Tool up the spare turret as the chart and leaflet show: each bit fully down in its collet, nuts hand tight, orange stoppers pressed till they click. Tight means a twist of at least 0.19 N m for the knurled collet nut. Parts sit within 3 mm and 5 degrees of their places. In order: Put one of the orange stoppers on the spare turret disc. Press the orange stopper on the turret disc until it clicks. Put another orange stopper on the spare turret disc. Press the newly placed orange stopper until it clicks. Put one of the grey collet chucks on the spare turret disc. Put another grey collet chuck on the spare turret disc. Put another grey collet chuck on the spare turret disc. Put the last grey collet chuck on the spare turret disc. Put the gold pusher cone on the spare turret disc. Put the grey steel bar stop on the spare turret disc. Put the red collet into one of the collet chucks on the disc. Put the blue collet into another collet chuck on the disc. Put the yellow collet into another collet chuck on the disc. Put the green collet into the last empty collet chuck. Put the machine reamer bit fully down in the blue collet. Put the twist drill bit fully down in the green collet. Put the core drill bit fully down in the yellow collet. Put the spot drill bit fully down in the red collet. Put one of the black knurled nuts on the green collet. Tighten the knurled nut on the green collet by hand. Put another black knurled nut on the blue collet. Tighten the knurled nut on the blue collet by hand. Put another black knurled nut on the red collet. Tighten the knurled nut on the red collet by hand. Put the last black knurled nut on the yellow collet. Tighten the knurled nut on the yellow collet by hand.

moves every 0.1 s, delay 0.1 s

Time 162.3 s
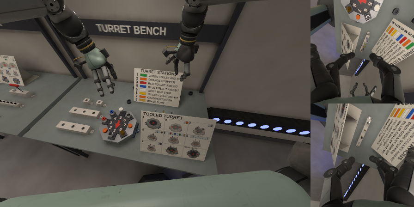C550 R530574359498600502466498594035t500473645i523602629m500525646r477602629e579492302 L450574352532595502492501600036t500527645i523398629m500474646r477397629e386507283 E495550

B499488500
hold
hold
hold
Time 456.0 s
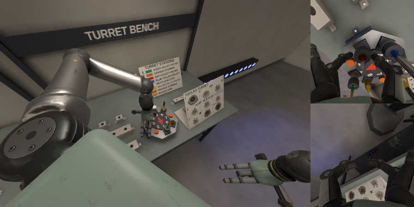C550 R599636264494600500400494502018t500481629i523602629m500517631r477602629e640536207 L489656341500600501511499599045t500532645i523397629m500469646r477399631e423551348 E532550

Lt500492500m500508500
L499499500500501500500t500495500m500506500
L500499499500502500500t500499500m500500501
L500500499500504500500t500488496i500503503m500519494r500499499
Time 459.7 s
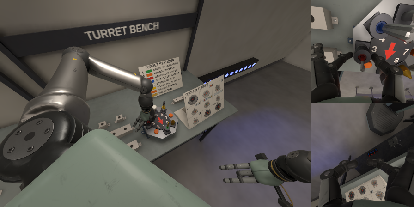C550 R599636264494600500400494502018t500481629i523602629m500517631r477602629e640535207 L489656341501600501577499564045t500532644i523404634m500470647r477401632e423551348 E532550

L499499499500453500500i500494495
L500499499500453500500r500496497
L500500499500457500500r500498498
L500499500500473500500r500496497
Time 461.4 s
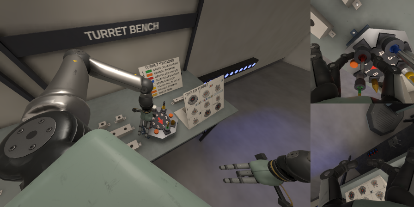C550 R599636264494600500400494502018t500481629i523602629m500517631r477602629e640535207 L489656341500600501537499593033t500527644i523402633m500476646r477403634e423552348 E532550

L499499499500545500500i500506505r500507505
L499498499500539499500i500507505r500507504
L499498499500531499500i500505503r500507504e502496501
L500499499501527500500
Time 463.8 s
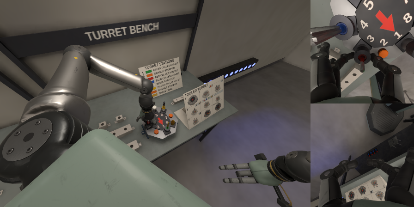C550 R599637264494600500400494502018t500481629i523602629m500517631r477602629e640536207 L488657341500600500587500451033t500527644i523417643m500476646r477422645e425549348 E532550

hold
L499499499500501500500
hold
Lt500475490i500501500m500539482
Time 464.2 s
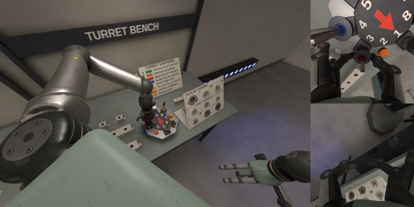C550 R599637264494600500400494502018t500481629i523602629m500517631r477602629e640536207 L488657341500600500586500448033t500527644i523417643m500476646r477422645e425549348 E532550

Lt500491498m500514496
Lt500501500i500499500m500500501
Lm500499500
hold
L500499499500502500500t500500499i500501500m500500499
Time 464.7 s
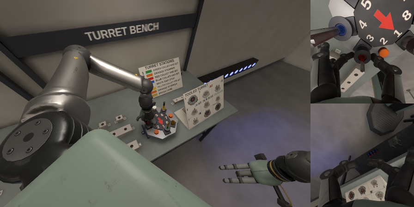C550 R599637264494600500400494502018t500481629i523602629m500517631r477602629e640536207 L488657341500600500585500448038t500529645i523416643m500473647r477422645e425549348 E532550

Lt500502500m500498500
Lt500505500i500494496m500495500r500492496
Lt500506501i500488492m500495500r500486492
Lt500503501i500487491m500497500r500484491
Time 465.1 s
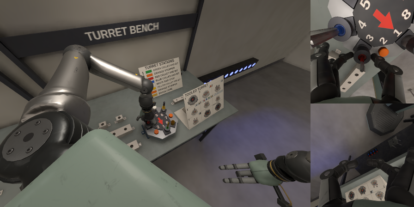C550 R599637264494600500400494502018t500481629i523602629m500517631r477602629e640536207 L488656341500600500585500447044t500532644i523414641m500470647r477418643e425548348 E532550

Lt500501500i500488491r500487491
L499497499i500491493r500489492
L499483499i500494495r500496496
L499467500i500496497r500493494e494482497
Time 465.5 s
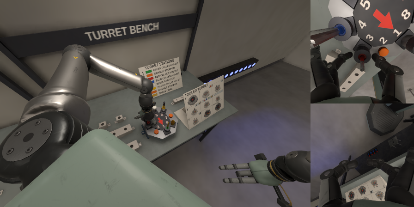C550 R599637264494600500400494502018t500481629i523602629m500517631r477602629e640536207 L488655341500600500585500447048t500533645i523400631m500468647r477403634e425548348 E532550

L499455501500498500500r500496496e492476495
L496451503500496500500
L488459514500493500500r500497497
L479469527500490500500
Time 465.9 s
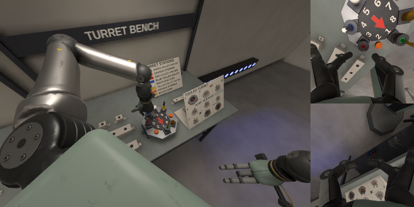C550 R599636264493600500400493502018t500481629i523602629m500517631r477602629e639535207 L486634344501600500588499452048t500533645i523397629m500468647r477399630e417538344 E532550

L472481536500489501500
L469489540500488501500
L469495540500488500500e482502490
L469498540500489500500e487500492
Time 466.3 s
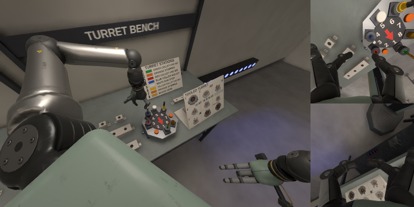C550 R599636264494600500400494502018t500481629i523602629m500517631r477602629e640536207 L474629361501600500595499468048t500533645i523397629m500468647r477397629e406539338 E532550

L469499540500489501500
L469501540501488501500
L469504540501488501500
L469507538501489500500
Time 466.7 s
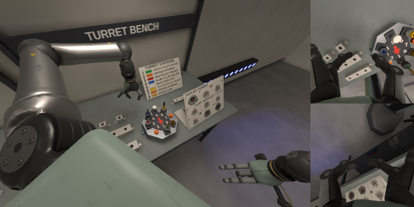C550 R599637264494600500400494502018t500481629i523602629m500517631r477602629e640536207 L460630379500600500599500485048t500533645i523397629m500468647r477397629e403540336 E532550

L476512529501491500500
L483516519501492501500
L492511509501495501500
hold
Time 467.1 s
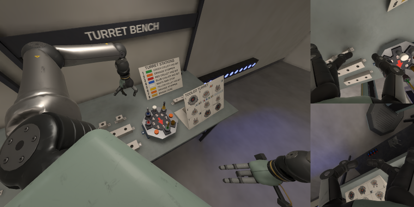C550 R599637264494600500400494502018t500481629i523602629m500517631r477602629e640536207 L452635388500600500600500496048t500533645i523397629m500468647r477397629e404542337 E532550

L501498499
hold
hold
hold
L501499499
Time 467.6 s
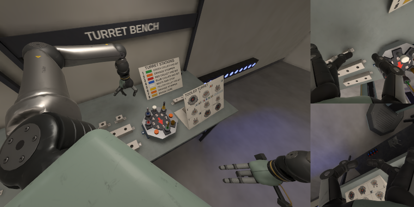C550 R599637264494600500400494502018t500481629i523602629m500518631r477602629e640536207 L452635388500600500600500496048t500533645i523397629m500468647r477397629e404542337 E532550

hold
hold
hold
B502498499
B508493498
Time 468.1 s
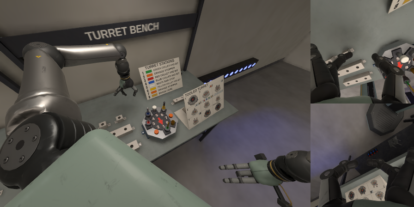C550 R599637264494600500400494502018t500481629i523602629m500518631r477602629e640536207 L452635388500600500600500496048t500533645i523397629m500468647r477397629e404542337 E532550

B517486495
B527478493
L506499500 B535472490
B541466488
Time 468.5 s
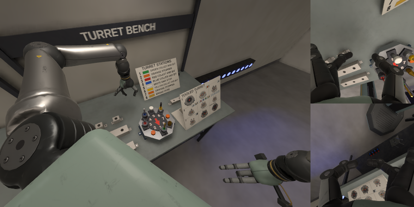C549 R601636264494600500400494502018t500481629i523602629m500518631r477602629e642536208 L453635389501600500600499496048t500533645i523397629m500468647r477397629e407542338 E532550

B545462486
B549459486
B551458485
B549459486
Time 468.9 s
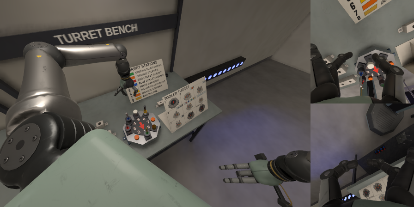C550 R600637264494600500400494502018t500481629i523602629m500517631r477602629e640536207 L453635388500600500600500496048t500533645i523397629m500468647r477397629e405542337 E532550

B548459486
B545462487
B539467488
B533473490
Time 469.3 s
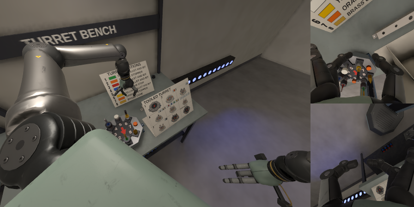C550 R599637263493600500400493502018t500481629i523602629m500517631r477602629e641536207 L452635388500600500600500496048t500533645i523397629m500468647r477397629e406542338 E532550

L497499498500500499500 B526479492
B517486495
B508493497
B504498499
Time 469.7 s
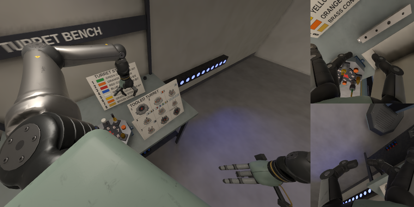C550 R598637263493600500400493502018t500481629i523602629m500517631r477602629e638536206 L451635388500600500600500496048t500533645i523397629m500468647r477397629e402542336 E532550

B509499498
L498500500 B518498496
B527497494
B534496492
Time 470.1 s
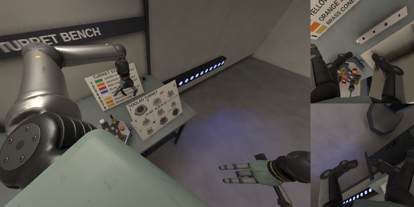C549 R600636264494600500400494502018t500481629i523602629m500518631r477602629e642536209 L453635389501600501600499496048t500533645i523397629m500468647r477397629e406543339 E532550

B541495491
B545494490
B549494489
B552493488
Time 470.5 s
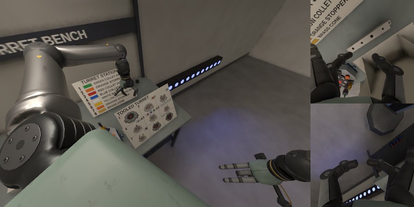C550 R599637264493600499400493502018t500481629i523602629m500518631r477602629e640536207 L452636388500600500600500496048t500533645i523397629m500468647r477397629e404542337 E532550

B554493487
B554493487
B554493487
B550493488
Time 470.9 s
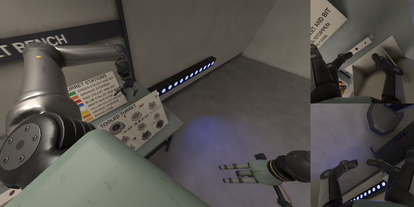C550 R599637264494600500400494502018t500481629i523602629m500518631r477602629e642536209 L452635388501600500600499496048t500533645i523397629m500468647r477397629e406542339 E532550

B547494489
B541495491
B535496492
B528497494
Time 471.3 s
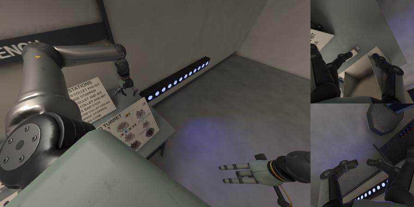C550 R599637263493600500400493502018t500481629i523602629m500517631r477602629e640536207 L452635388500600500600500496048t500533645i523397629m500468647r477397629e404542338 E532550

B520498495
B512498497
hold
hold
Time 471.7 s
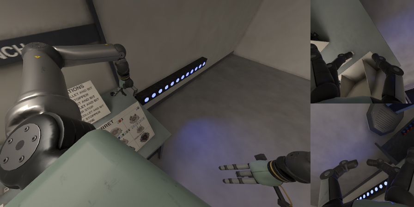C550 R599637263493600500400493502018t500481629i523602629m500517631r477602629e639536206 L452635387500600500600500496048t500533645i523397629m500468647r477397629e403542335 E532550

hold
hold
hold
hold
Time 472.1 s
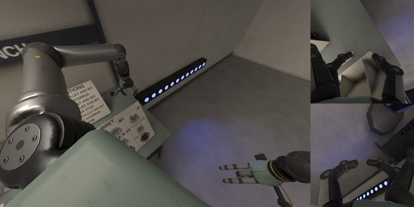C549 R599636264494600500400494502018t500481629i523602629m500517631r477602629e640536208 L452635388501600500600499496048t500533645i523397629m500468647r477397629e404542337 E532550

hold
hold
L487505508504496500500t500501500m500499500
L474512519507491500500t500504500m500496500
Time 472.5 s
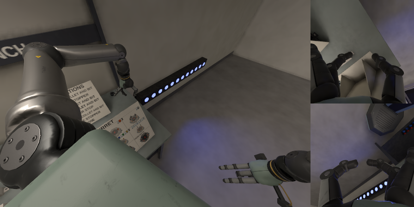C550 R599637264494600500400494502018t500481629i523602629m500518631r477602629e640536207 L452636389501600501600500497048t500533645i523397629m500468647r477397629e403543336 E532550

L466517525509488500500
L463519528511487501500
L461520529512486502500
L462519529512486502500
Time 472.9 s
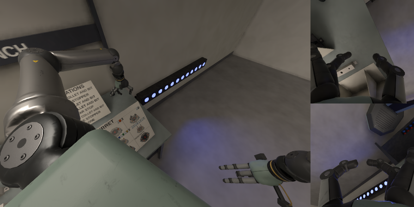C550 R599636264494600500400494502018t500481629i523602629m500518631r477602629e640536207 L436644401498599514599500515054t500537645i523397629m500465647r477397629e398547333 E532550

L463518529512486503500
L462519530512486503500
L464519530511487504500
L463519529511486505500
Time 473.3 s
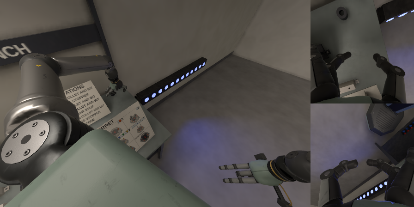C550 R599637264494600500400494502018t500481629i523602629m500517631r477602629e640536207 L421651413491596527594500533055t500537645i523397629m500464647r477397629e398550333 E532550

L464520529511486505500
L464521529511486505500
L464524529511486506500
L467526527510487506500
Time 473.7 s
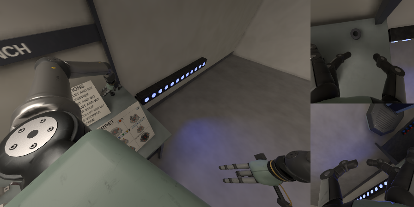C550 R599637264494600500400494502018t500481629i523602629m500517631r477602629e640536207 L405660426477590538585500552055t500537645i523397629m500464647r477397629e404555337 E532550

L477527520508489506500
L487526512506492505500
L494516504504496503500
hold
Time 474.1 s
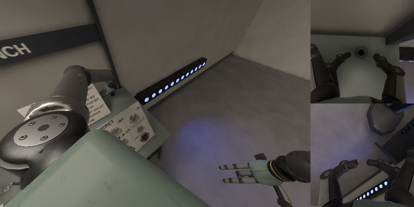C550 R599637263494600500400494502018t500481629i523602629m500517631r477602629e640536207 L393673435462582542575500566055t500537645i523397629m500464647r477397629e419569343 E532550

hold
hold
hold
hold
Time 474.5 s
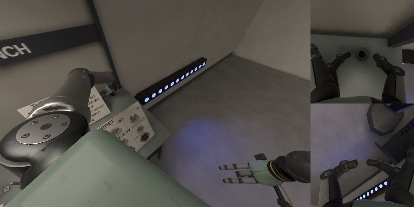C550 R599636264494600500400494502018t500481629i523602629m500517631r477602629e640536207 L392673436462582543575500566055t500537645i523397629m500464647r477397629e419569343 E532550

L499503501500499500500t500499500m500502500
L498507501t500494500i500502501m500509499r500502502
L500511500t500499500i500501500m500502500r500500501
L499512499500500500500i500499499m500499500
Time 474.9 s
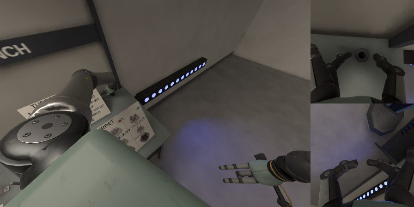C550 R599637264494600500400494502018t500481629i523602629m500518631r477602629e640536207 L392676436461582543574500567048t500535645i523399630m500469646r477398629e423574344 E532550

L500510499
L501507499
L501503498500500500500r500499499
L501500498
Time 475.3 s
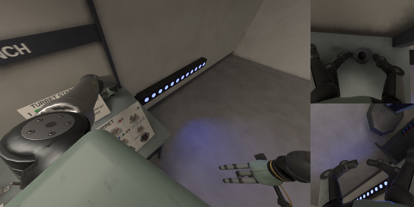C550 R599637264494600500400494502018t500481629i523602629m500518631r477602629e640536207 L392681437462582543574500567051t500536645i523397629m500466646r477399631e427579343 E532550

Lr500498498
hold
hold
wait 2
L500497498
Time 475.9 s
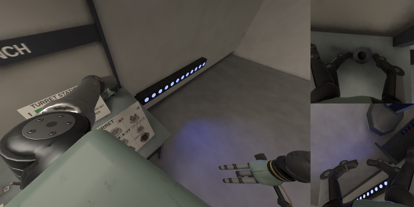C550 R599637264494600500400494502018t500481629i523602629m500517631r477602629e640536207 L392681437462582542574500567052t500536645i523397629m500466646r477399631e427579343 E532550

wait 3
Lt500499500m500501500r500498498
Lt500495500m500505500
Lt500492500m500508500
Lt500499500m500501500
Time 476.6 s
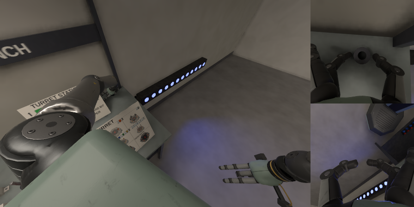C550 R599637264494600500400494502018t500481629i523602629m500518631r477602629e640536207 L392680437462582542574500567047t500534645i523397629m500469646r477400631e427578343 E532550

Lt500491498i500503503m500514497r500499499
Lt500479494i500506505m500531489r500502501
Lt500468487i500506505m500544477r500504504
Lt500467486i500506505m500544475r500506504
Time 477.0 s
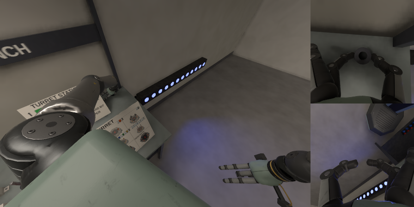C550 R599637264494600500400494502018t500481629i523602629m500517631r477602629e640536207 L392681437462582542574500567035t500529644i523401632m500476645r477403634e427578343 E532550

Lt500467486i500506505r500505504
Lt500469487i500506505m500543477r500507505
Lt500470488i500506504m500542478r500507504
Lt500471488m500541479r500503502
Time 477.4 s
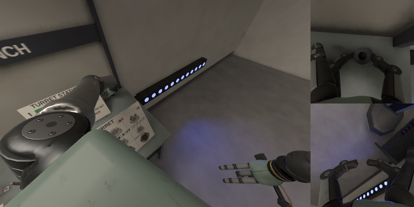C550 R599637264494600500400494502018t500481629i523602629m500517631r477602629e640536207 L392681437462582542574500567034t500527644i523407637m500476645r477408638e427578343 E532550

Lt500472489i500503502m500540480r500503502
L501495497i500505503r500505503
L505482495500501500500r500503502
L512468492500503500500
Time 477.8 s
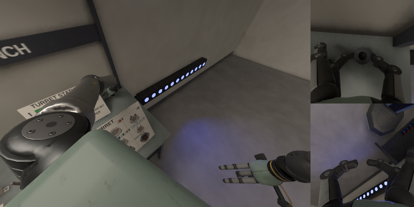C550 R599637264494600500400494502018t500481629i523602629m500517631r477602629e640536207 L392679436462582542574500567034t500527644i523413641m500476645r477415642e423574343 E532550

L524462484500506500500i500502501m500539481e461460492
L536463478500507500500e464466488
L541467475500507500500t500473490i500502501r500499499
L543470475500508500500
